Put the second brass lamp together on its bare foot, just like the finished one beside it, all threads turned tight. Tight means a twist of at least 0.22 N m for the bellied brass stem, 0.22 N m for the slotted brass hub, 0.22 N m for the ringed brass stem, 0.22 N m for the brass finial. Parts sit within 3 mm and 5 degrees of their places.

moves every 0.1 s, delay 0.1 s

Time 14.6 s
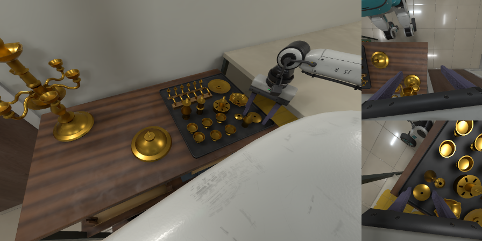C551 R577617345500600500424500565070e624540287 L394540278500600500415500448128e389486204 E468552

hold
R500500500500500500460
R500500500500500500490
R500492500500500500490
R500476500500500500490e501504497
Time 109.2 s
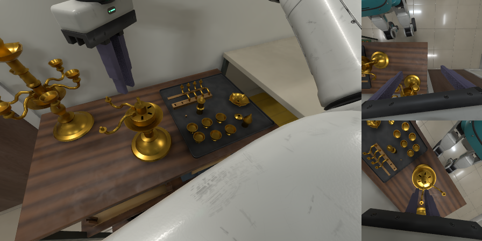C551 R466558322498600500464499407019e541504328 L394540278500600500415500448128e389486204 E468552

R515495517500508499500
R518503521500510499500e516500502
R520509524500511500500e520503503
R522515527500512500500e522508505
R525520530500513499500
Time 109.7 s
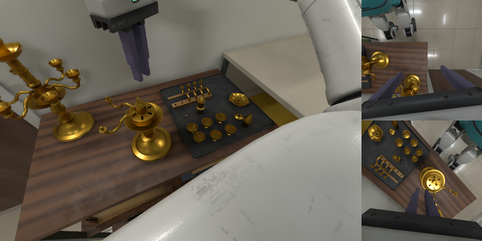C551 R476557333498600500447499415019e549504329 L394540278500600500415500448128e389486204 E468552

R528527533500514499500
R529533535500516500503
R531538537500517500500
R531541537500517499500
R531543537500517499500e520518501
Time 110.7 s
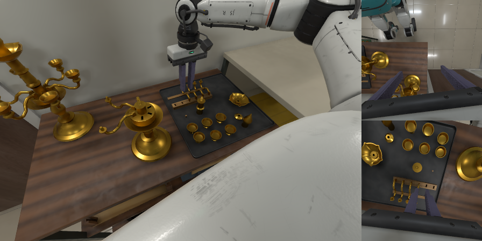C552 R507599369500600500409500458022e572523332 L394540278500600500415500448128e389486204 E468552

R504514505501503500500
R501504501
hold
hold
R500509499
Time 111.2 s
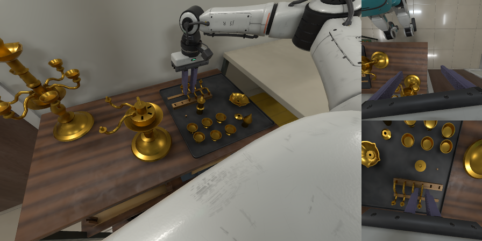C551 R509604371500600500408500461022e572527332 L394540278500600500415500448128e389486204 E468552

R500518499
R500518499
R499512500
hold
R500501500
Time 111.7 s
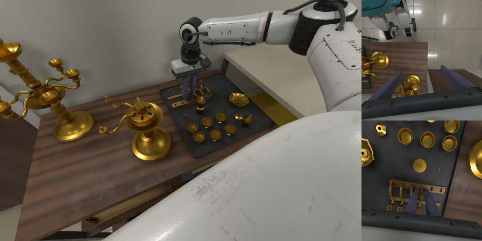C551 R509611371500600500408500461022e572529332 L394540278500600500415500448128e389486204 E468552

hold
R500500500
R500500500500500500478
hold
hold
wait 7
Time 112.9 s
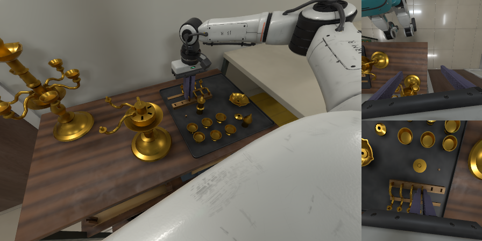C551 R509611371500600501408500461007e572529332 L394540278500600500415500448128e389486204 E468552

R500498500
R500486500
R499474499500501500500
R498470497499504500500
R498472495499507499500
R496473492500512499500
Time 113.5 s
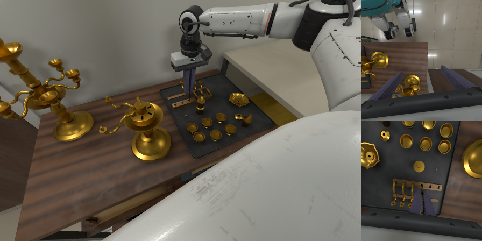C551 R508602370500600500407500463007e573526332 L394540278500600500415500448128e389486204 E468552

R494473489500517500500
R492472485500522500500e499486498
R491471483499526500500e499483497
R489469480499530500500
R488468477499534500500
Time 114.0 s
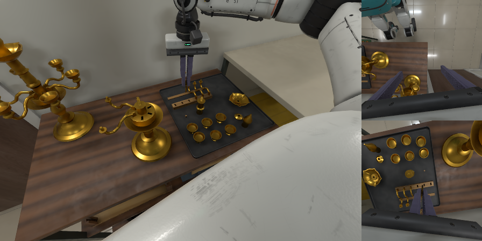C552 R505588365500600500400500493007e572519331 L394540278500600500415500448128e389486204 E468552

R487468474500538500500
R486469473500542500500
R484470471499544500500e491481496
R484471470499545500500e489479495
R484472470499546500500e489477493
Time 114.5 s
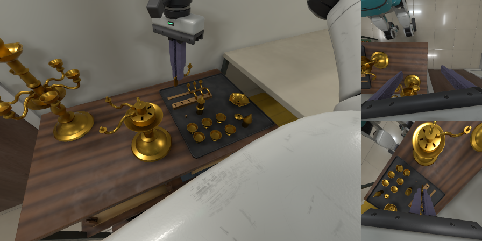C551 R497570350500600500425500566007e569510329 L394540278500600500415500448128e389486204 E468552

R484474470499547500500
R484476469499548500500
R484478469500547499500
R484481470500546499500e486476489
R485484472499544500500e487477488
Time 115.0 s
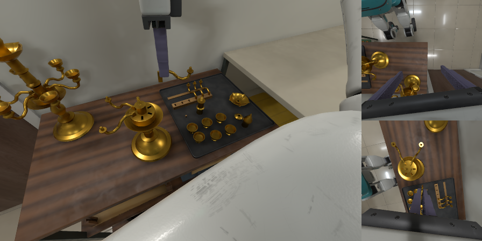C551 R489557334500600499496501600007e562498325 L394540278500600500415500448128e389486204 E468552

R486487473499541500500e488480488
R487490475500539500500
R488493477500536499500
R488497479499534499500
R490501481499530500500
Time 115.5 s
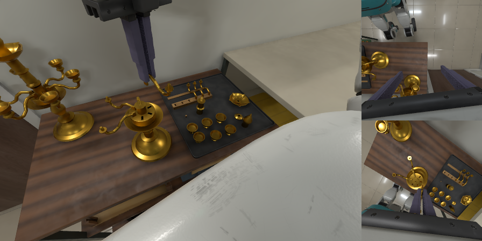C551 R480549318500600499572501569007e555487319 L394540278500600500415500448128e389486204 E468552

R491504483500526500500
R493508485500522499500
R493512487500519500500e492492493
R495516491500514500500
R497519494500509500500
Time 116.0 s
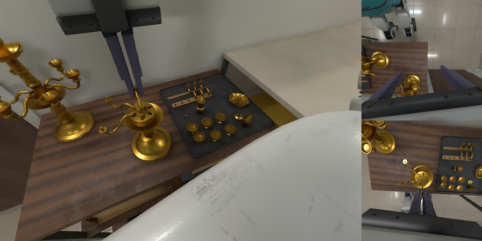C551 R475553309500600498596500528007e550482314 L394540278500600500415500448128e389486204 E468552

R498523497499505500500
R499523499499503500500
R500514500
hold
hold
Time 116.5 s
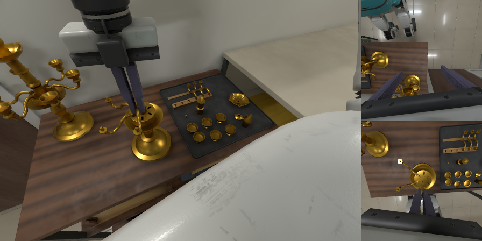C552 R474563308501600497598500518007e548483316 L394540278500600500415500448128e389486204 E468552

hold
R500504500500500501500
R499509499
R500510499
R500509500
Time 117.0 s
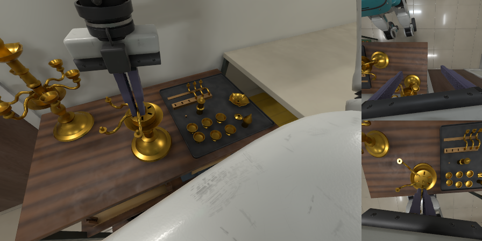C551 R474566307499600498598501518007e548484316 L394540278500600500415500448128e389486204 E468552

R500507500
R500506500
hold
R500501500
hold
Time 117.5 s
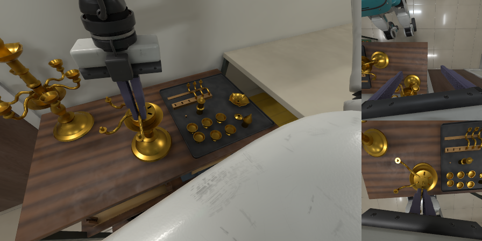C551 R474569308500600498598501518007e548485317 L394540278500600500415500448128e389486204 E468552

hold
R500504500
R500509500
R500510500
R500509500500500500512
R500506500
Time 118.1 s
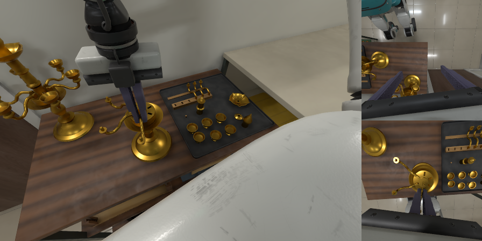C552 R474572308499600498598501518007e547486318 L394540278500600500415500448128e389486204 E468552

hold
hold
hold
hold
R500486500
R500472500
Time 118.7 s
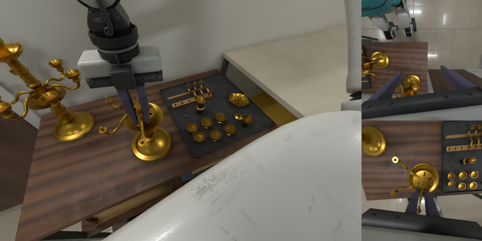C551 R474573308499600498598501518019e547487318 L394540278500600500415500448128e389486204 E468552

R501469501500498500500
R502473503500495500500e507492494
R504478506500491500500
R505482509500488500500
R506487511500484500500
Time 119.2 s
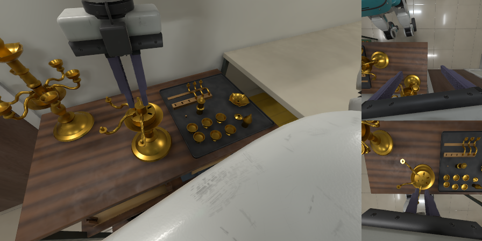C551 R476558310499600498596502528019e550483316 L394540278500600500415500448128e389486204 E468552

R508492514500481500500
R510496516500477501500
R512500518501474501500
R513503520501471500500
R513506522500468500500
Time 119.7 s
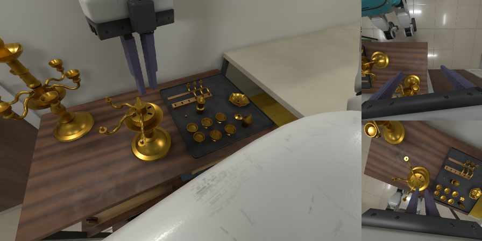C551 R481555318499600498576502565019e556488319 L394540278500600500415500448128e389486204 E468552

R515510525500465500500e513516509
R517513528501461500500
R518516530501458501500
R519519531500455501500
R521524533501452500500e516523508
